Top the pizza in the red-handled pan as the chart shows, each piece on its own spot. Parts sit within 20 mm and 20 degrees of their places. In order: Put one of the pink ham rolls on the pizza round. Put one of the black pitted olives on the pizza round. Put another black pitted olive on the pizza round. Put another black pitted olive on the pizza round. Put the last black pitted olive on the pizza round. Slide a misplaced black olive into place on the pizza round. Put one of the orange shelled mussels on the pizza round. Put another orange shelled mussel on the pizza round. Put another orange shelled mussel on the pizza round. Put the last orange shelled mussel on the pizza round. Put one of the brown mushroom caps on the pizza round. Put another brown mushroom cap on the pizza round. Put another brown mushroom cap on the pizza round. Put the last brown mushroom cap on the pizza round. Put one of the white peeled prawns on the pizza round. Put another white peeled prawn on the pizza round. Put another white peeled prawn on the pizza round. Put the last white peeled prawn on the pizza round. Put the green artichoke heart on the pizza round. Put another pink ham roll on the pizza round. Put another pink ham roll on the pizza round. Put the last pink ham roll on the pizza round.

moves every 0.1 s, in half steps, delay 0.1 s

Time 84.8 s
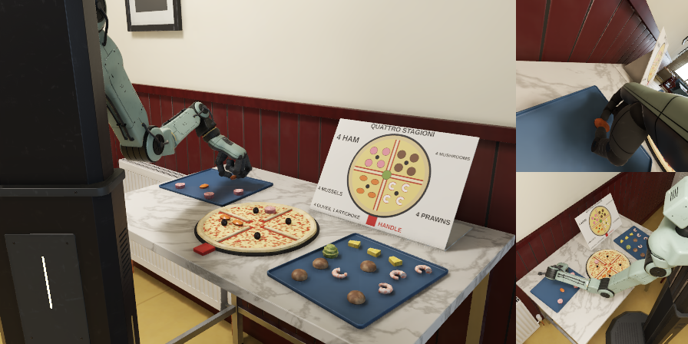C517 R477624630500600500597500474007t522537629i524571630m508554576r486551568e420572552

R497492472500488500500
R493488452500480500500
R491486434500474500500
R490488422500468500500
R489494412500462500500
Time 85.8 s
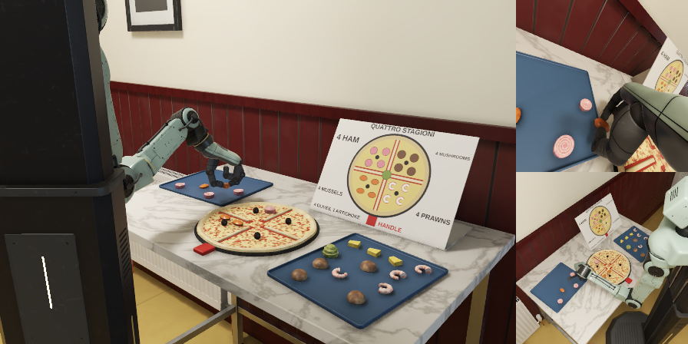C517 R472620594500600500596500527007t522537629i524571630m508554576r486552568e407587508

R487502399498458500500
R489502408498462500500
R490502418500466500500
R490502422500468500500
R490502428498470500500
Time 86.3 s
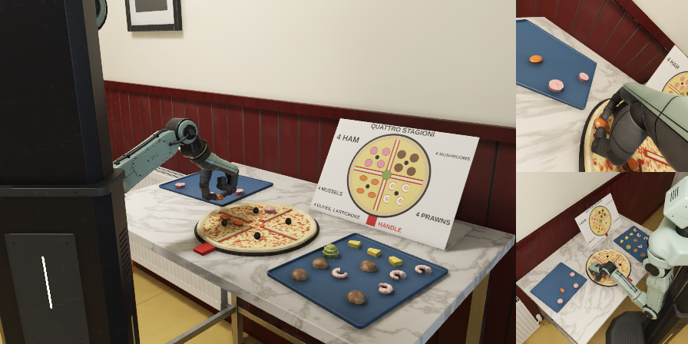C517 R469620568500600500579500562007t522537629i524571630m508554576r486552568e389586487

R493500434498470500500
R493500436498472500500
R493504436498474500500
R493510438500474500500
R493522446498476500500
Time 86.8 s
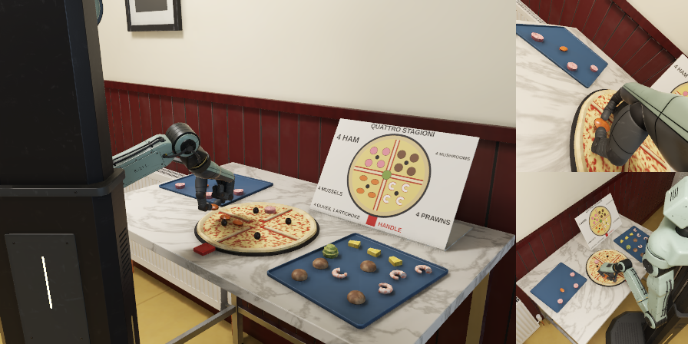C517 R467620547500600501557499582007t522537629i524571630m508554576r486552568e374583491

R496534468498486500500
R499538488
R500530496
R500518498498500500500t501504498i501497499
R500508500t500501500i500499500
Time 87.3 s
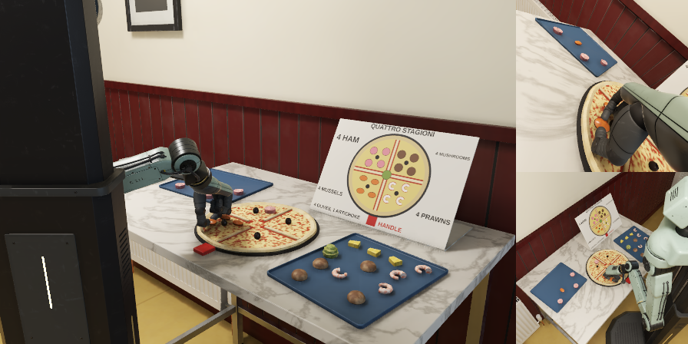C517 R466628541500600501549499587007t522537629i524571630m508554576r486552568e372583493

R500504500t500499500i500501500
hold
Rt500498500i500501500
Rt500498500i500501500
Rt500495500i499504500
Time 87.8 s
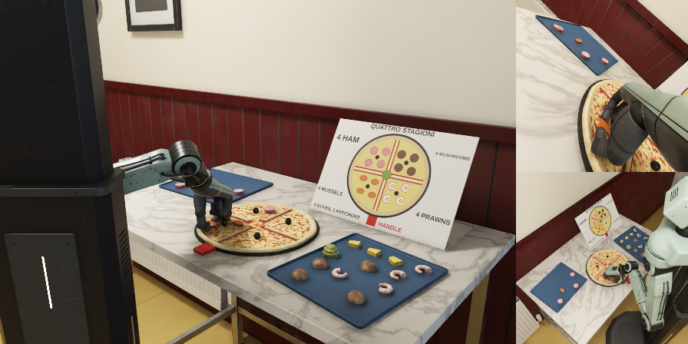C517 R466629541500600500549500587009t522536629i524573630m508554576r486552568e372583493

Rt500495500i499508500m500499506r500498505
Rt500497500m500499507r500497508
Rt500501500i499504500m500500507r500497508
R500492500m500500507r500499506
R500480500t500500501i500501500m500499506r500500504
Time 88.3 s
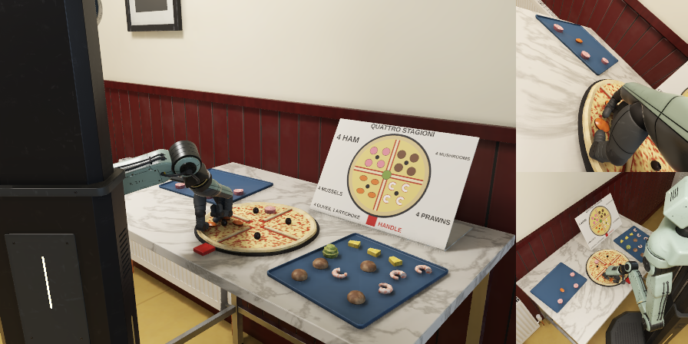C517 R466629541500600500549500587017t522531629i523581630m508553582r487549575e372583493

R500468502500498500500t500498500i500502500m500499505r500500503
R498458506m500499503
R495466522500492502500m500500502
R494482544500482502500r500500501
R490492571500470500500
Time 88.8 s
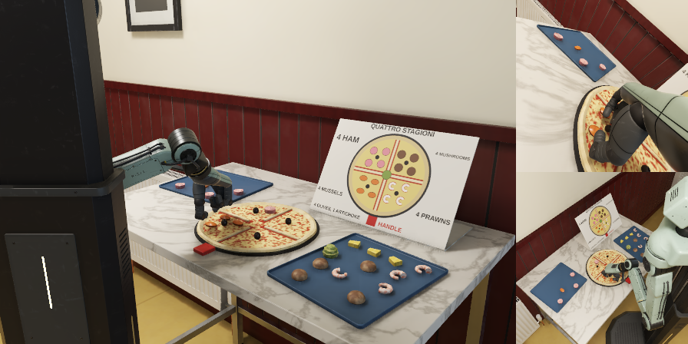C517 R465621544500600500545500589018t522530629i523583630m508552589r487549579e377584492

R485498595500462500500
R482500611500456500500
R480500619502454502500
R480500623502452502500
R480500623502450502500
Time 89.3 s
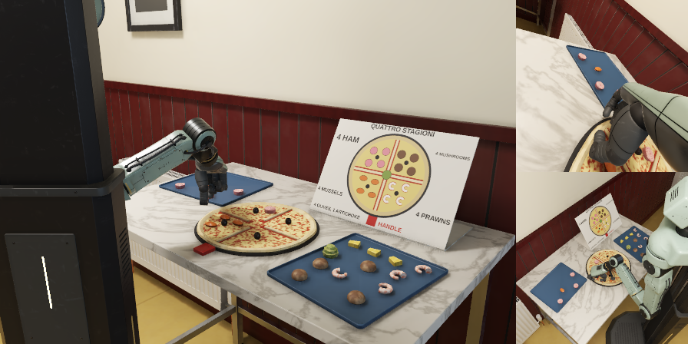C517 R461620569500600499512501599018t522530629i523583630m508552590r487549580e393587494

R478498623504450502500
R478498623504450502500
R480502623502452502500
R480506623502452502500
R480510617504454502500
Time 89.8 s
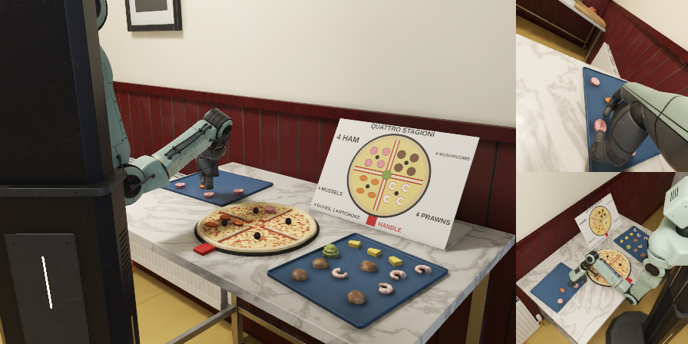C517 R455621603500600498466502594018t522530629i523583630m508552590r487549580e416586515

R484518605504458502500
R488520581504468500500
R491514553502480500500
R495508526502490500500
R500504508
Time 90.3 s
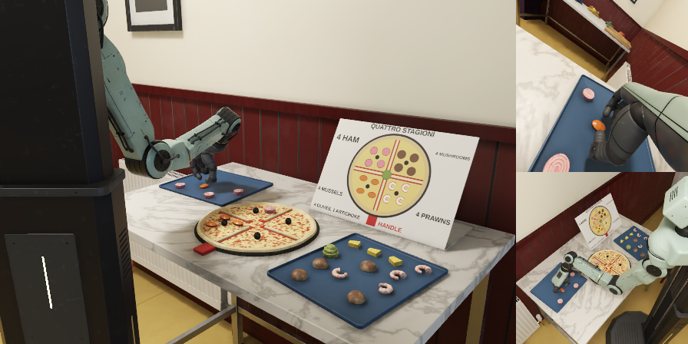C517 R451625628500600499436501577018t522530629i523583630m508552590r487549580e427577537

hold
R500502500502500500500
hold
hold
hold
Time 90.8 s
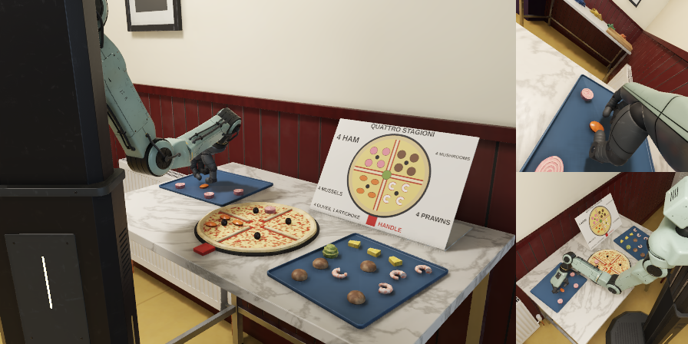C517 R451626629500600500435500576018t522530629i523583630m508552590r487549580e428577538

R500508500500496500500
R500516500500494500500
R500522500500496500500
R500524500500498500500t500502500i500498500
R498520500t500505500i500495500
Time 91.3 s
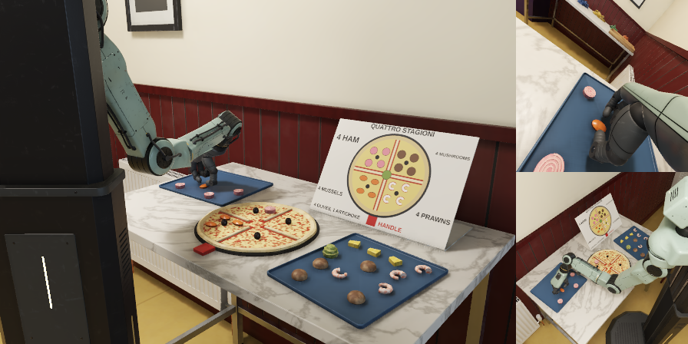C517 R451629629500600500432500574018t522530629i523583630m508552590r487549580e428577539

R498512500t500508500i501492500
Rt500510500i501490500
R500502500t500499500i500499500m500500499r500500499
Rt500500499i500499499m500500497r500500497
Rt501502498i501498498m500499496r500500496
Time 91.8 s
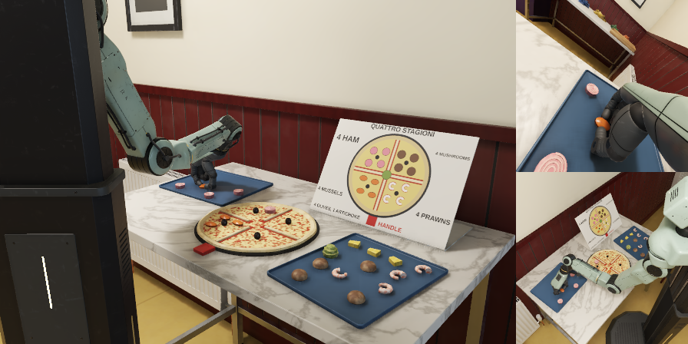C517 R451632629500600500432500574009t522536629i524575630m508552589r487549579e428577539

R500500500m500500496
R500492500t501505499i501495499m500500496r500500497
R500482500t500504499m500500496r500500497
R500472500i500495499m500500496r500500497
R500468500t500505498m500500496r500501497
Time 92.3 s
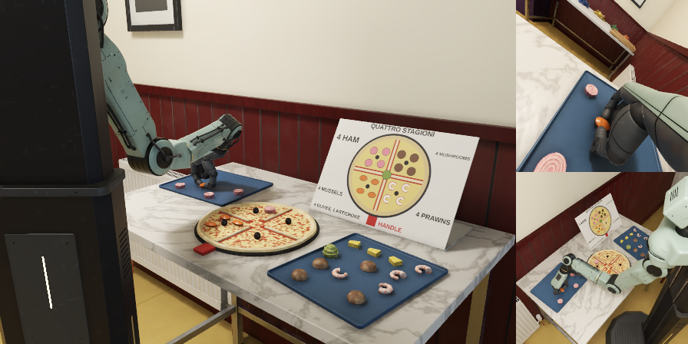C517 R451630629500600500432500574007t523537628i524574630m508552583r487549575e428577539

R500472500i501495498m500500496r500501497
R500480500m500500496r500501497
Rt500505498r500501497
Rm500501498r500501497
hold
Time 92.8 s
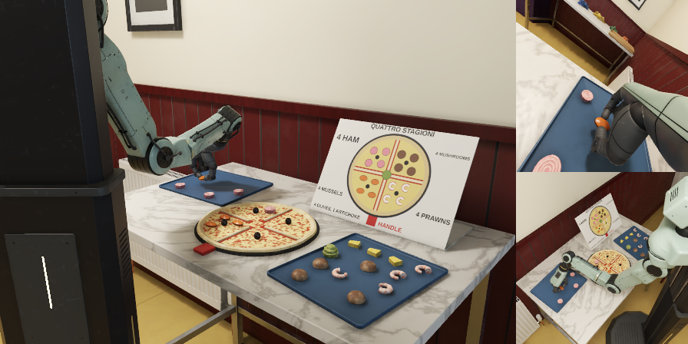C517 R451624629500600500432500574006t522538628i524574630m508552577r487550570e428576539

hold
R503494488500506500500
R506490470500514500500
R513486443500526500500
R520484419500538500500
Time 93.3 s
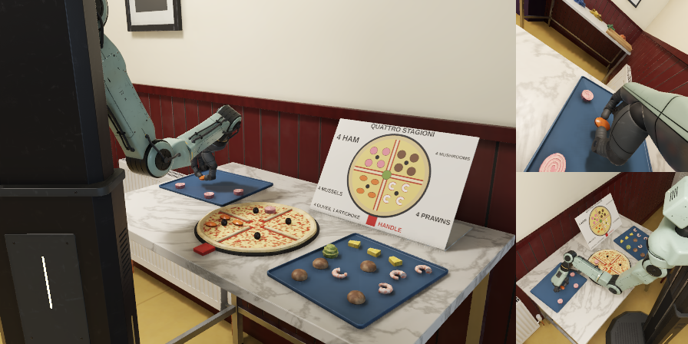C517 R451623626500600500436500577007t522538628i524574630m508553576r486551568e427578536

R525488399500548500500
R526496384500554500500
R528500380498556500500
R530502380498556500500
R530502380498556500500
